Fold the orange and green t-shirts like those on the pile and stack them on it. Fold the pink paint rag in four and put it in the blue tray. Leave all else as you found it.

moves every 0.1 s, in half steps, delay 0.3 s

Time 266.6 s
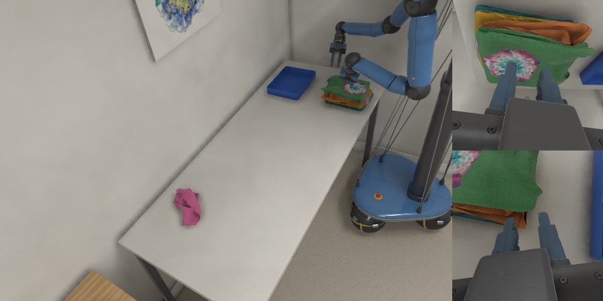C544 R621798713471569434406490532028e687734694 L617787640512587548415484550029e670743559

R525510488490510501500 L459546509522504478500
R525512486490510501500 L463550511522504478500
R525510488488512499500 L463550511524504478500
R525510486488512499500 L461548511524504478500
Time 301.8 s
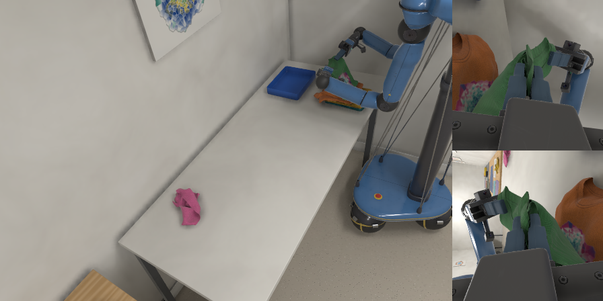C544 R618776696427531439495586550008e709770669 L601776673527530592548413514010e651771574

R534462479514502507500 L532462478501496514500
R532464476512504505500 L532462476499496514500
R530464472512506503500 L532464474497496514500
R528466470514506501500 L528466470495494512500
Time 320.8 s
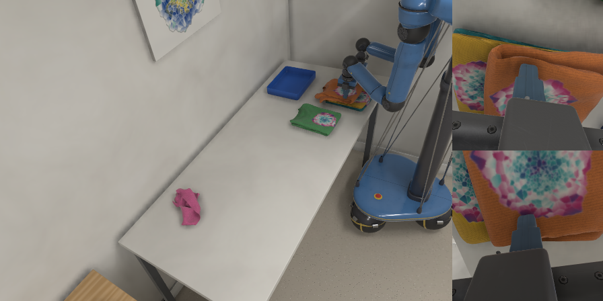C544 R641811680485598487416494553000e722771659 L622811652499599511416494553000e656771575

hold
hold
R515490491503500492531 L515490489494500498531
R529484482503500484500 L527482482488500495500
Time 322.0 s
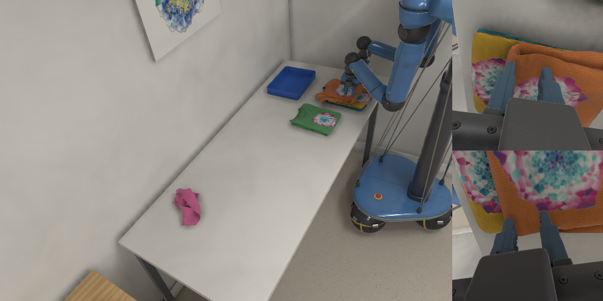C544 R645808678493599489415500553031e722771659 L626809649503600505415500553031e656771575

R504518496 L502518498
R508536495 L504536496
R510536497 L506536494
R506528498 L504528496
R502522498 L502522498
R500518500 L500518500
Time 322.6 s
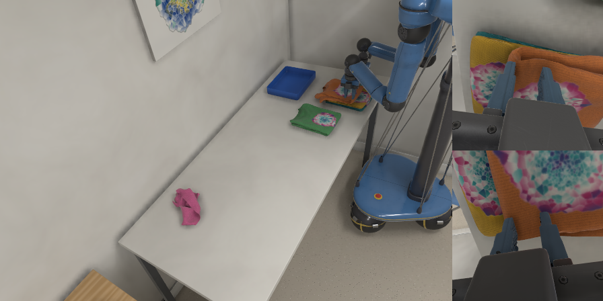C544 R646813677493599489415500553031e725770658 L627814648503600505415500553031e656771573

R500512500
hold
hold
hold
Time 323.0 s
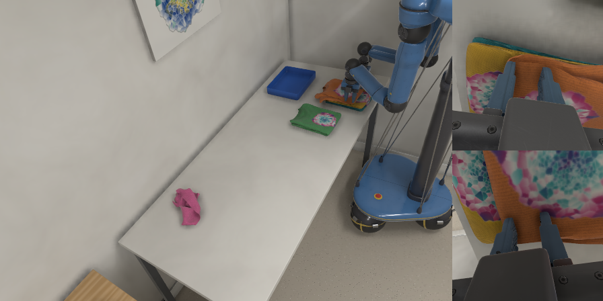C544 R646817677493599489415500553031e725770658 L627818648503600505415500553031e657771573

R504504498498500498490 L502506498498500500490
R508504497498500498490 L506506494498500500490
R508506495500500500490 L509506493500500500490
R511504493500500500490 L511506493
R511504493498500498490 L511506493498500498490
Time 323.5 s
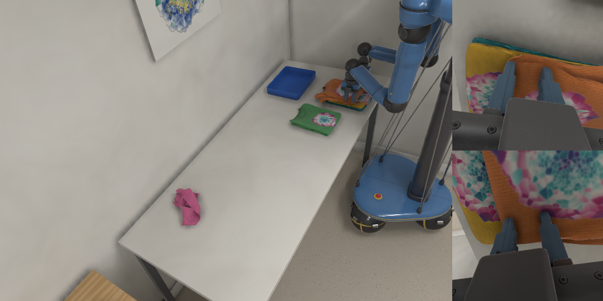C544 R647817677493599489415500553030e726770657 L627818648502600505415499553032e657771572

R510504495498500498490 L509506493498500498490
R508504497500500500490 L506506494498500500490
R504504498500500500494 L504506496498500500493
R502504498498500498494 L502506498498500498494
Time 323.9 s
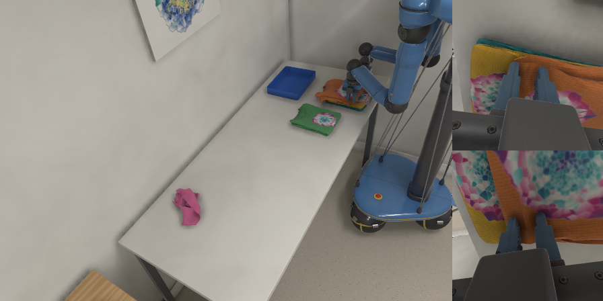C544 R648817676493599489415500553019e728770657 L629818647503600505415499553021e658771571

R500504500
hold
L500506498500500500500
hold
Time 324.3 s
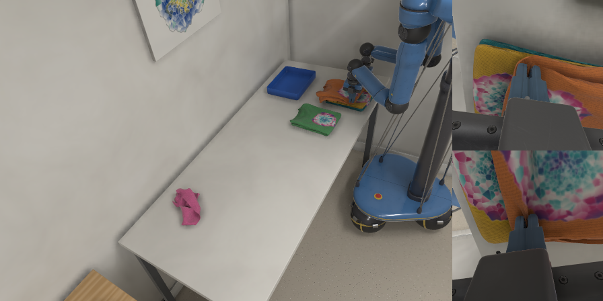C544 R649817675493599489415500553003e728770657 L630818647503600505415500553004e658771571

hold
hold
hold
hold
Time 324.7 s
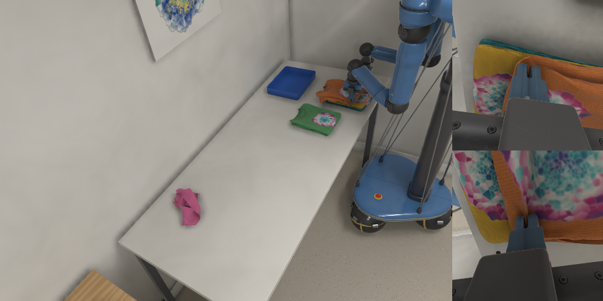C544 R649817675493599488415500553003e728770657 L630818647503600505415499553004e658771570

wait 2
R502496500502500502500 L502498498500500504500
R504488498504500506500 L504490496504500506500
R508486495505500508500 L508488495506500506495
R513488493505500508500 L513488493505500508500
R517494491505500508500 L519494489503500508500
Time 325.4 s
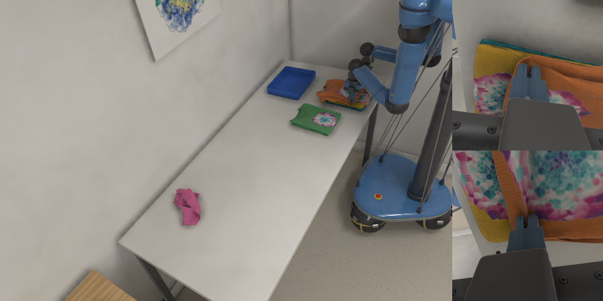C544 R649816675491599490415498553003e730770656 L630817646500600506415497553004e658771569

R519498489506500506500 L521498490504500506500
R521500490506500506500 L521500490506500506500
R521500492505500508500 L521500490505500508500
R519500489503500508500 L521500490505500508500
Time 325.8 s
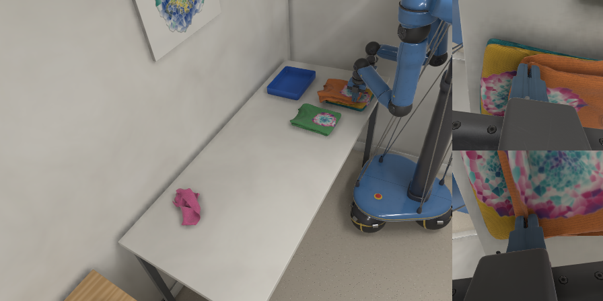C544 R653815673485599494416490553003e737768655 L634815644495599510416490553002e660771563

R521500490504500506500 L521500490506500506500
R521500492506500506500 L521500490504500506500
R519500491505500508500 L519500489504500506500
R511500493 L510500495504500504500
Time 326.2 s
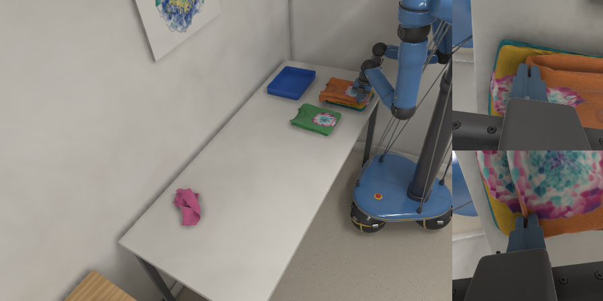C544 R657815671479598497416484552003e746765653 L638815642489598514416483552002e661770556

R504500498
hold
L500500500
hold
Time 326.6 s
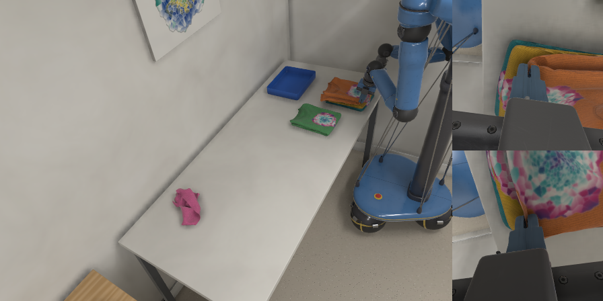C544 R660815670476597500417479552003e752763653 L641815641485598516417479552002e661769553

R504500498 L502500498500500502500
R506500496502500502500 L506502496502500504500
R508502495504500504500 L506502496
R510502495504500504500 L506502498502500504500
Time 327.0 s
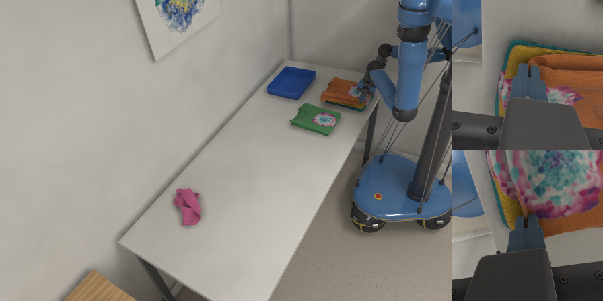C544 R660815670476597500417479552003e752763653 L641815641485598516417479552002e660769553

hold
hold
R500500500 L500500498502500500500
hold
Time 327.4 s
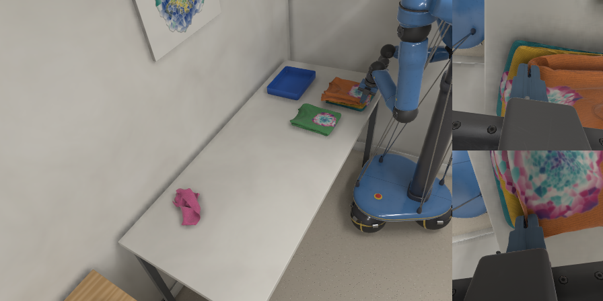C544 R661815669473596502418476551003e756761654 L642815640483597517418476551002e660769551

hold
L500500500
R500500500500500500521 L500500500500500500522
hold
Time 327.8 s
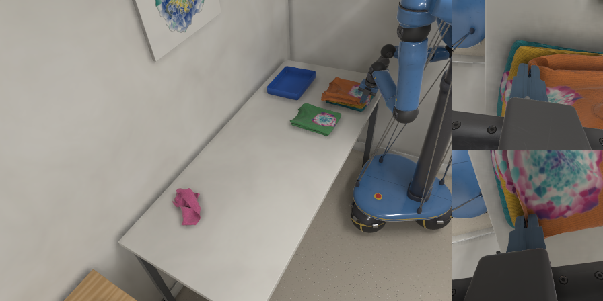C544 R661815669473596502418476552003e756761654 L642816640483597518418476551002e660769550

hold
hold
hold
hold
hold
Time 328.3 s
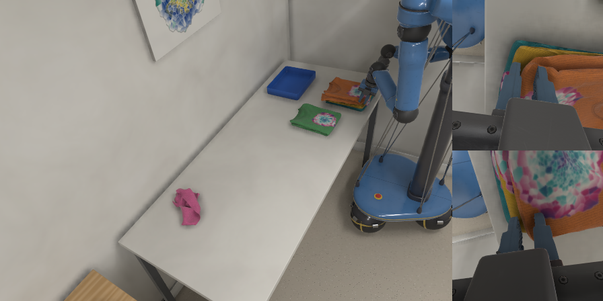C544 R661815669473596502418476552024e756761654 L642816640483597518418476551024e660769550

hold
R506500496 L504500496
R515502491 L513502491
R519502487 L519504487
R521502488 L523502488
R517492489 L517492489
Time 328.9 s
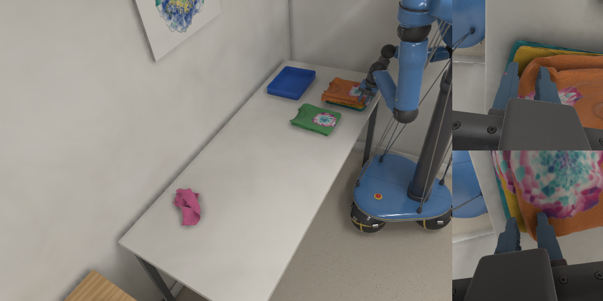C544 R662815668473596502418476552024e758760654 L643816640483597518418476551024e660769549

R508474495 L508474495
R500460502 L500458502
R491454507 L491452509
R474454520498500502500 L476454520502502500500
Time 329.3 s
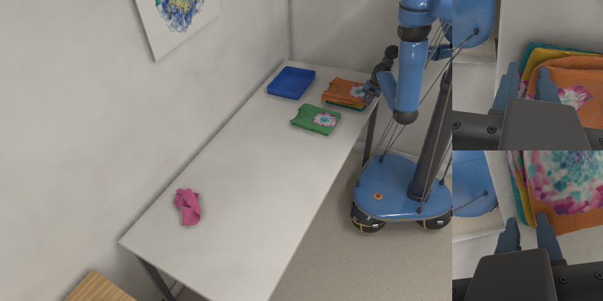C544 R666814666473596502418476551024e761758656 L647815637482597518418475551024e659768547

R457458541498498506500 L457458537504502500500
R444460552497498508500 L444460548504500502500
R440464556498498506500 L440462552504500502500
R440464556498498506500 L440462554506502502500
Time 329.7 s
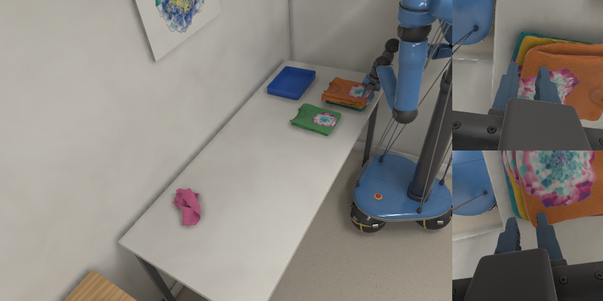C544 R662804669472596501418475552024e754762651 L643804640483596520418475551024e660770554

R440462556497498508500 L442462554506502502500
R442462556497498508500 L444462552506500502500
R442462554498500506500 L444460550506500502500
R455470541498500504500 L455468539506502502500
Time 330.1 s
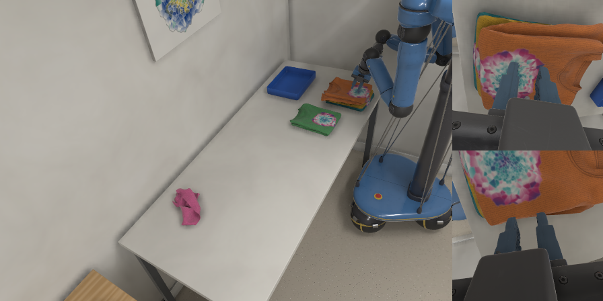C544 R649796682467594498418472551024e735768652 L630796652482595524419472551024e658771568

R481486519 L479486516
hold
R502500498
hold
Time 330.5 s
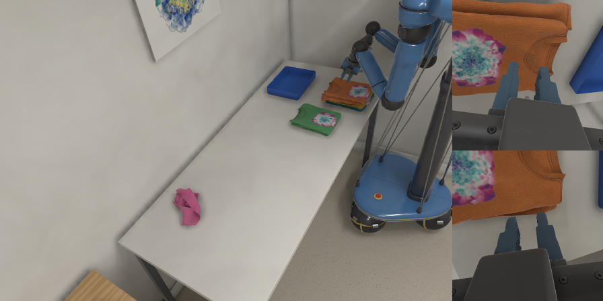C544 R638789692463593496419470551024e721771658 L619789661481594527420469551024e655770579

L500500500
hold
L498502502
hold
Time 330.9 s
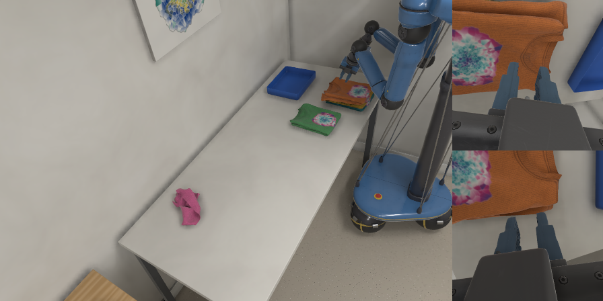C544 R639789692463593496419470551024e721771657 L620789661480594528420468551024e655770578

L500500500
hold
R500500500
R496500498500502500516 L496500498500502500516
